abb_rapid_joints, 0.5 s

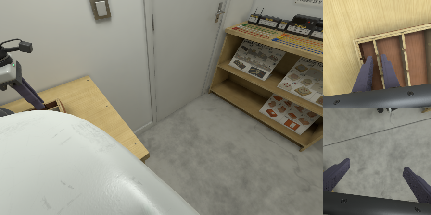R joints 125 82 -106 123 -76 103 -106, 335 -368 161, 0 0 -100, 53 85 0, 128. L joints 80 135 -82 104 99 -87 136, 111 641 96, 5 0 -100, -24 -97 -1, 20. Torso joints 352. Base. Head 41 46. Camera 131 53 462, 52 46 -72, 66 -75 0
T_ROB_R: MoveAbsJ [125.2,82.3,-106.4,122.7,-76.0,102.9,-106.4], vmax, fine, tool0;
T_ROB_R: g_MoveTo 128.0;
T_ROB_L: MoveAbsJ [79.9,134.8,-81.8,104.4,98.6,-86.9,136.1], vmax, fine, tool0;
T_ROB_L: g_MoveTo 20.2;
Set_torso [352.4];
Set_base [0.0,0.0,0.0];
Set_head [41.3,46.0];

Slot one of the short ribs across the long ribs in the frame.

T_ROB_L: MoveAbsJ [79.5,133.6,-80.7,104.3,98.7,-87.7,131.7], vmax, fine, tool0;
Set_base [-0.1,0.0,0.0];
